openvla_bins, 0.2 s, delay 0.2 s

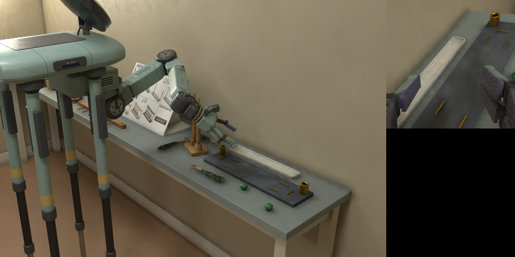R 154 29 1771, 82 53 21, -21 63 -75, 80. Base. Camera 892, 1 -92 -40

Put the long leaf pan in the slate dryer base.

147 120 151 138 147 151 170 128 128 128
